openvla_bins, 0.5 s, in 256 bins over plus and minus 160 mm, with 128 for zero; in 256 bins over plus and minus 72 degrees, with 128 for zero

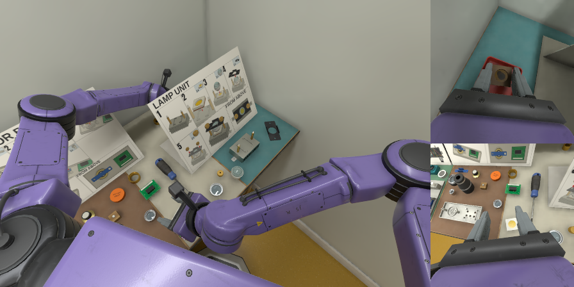R -119 178 521, -65 12 75, 44 -74 51, 55. L -150 -210 896, 40 -14 91, 85 44 -30, 43. Base. Head 18 56. Camera 675, 0 -56 -83

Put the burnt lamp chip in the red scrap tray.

128 128 128 128 128 128 150 128 134 137 128 128 128 89 128 128 128 128 128
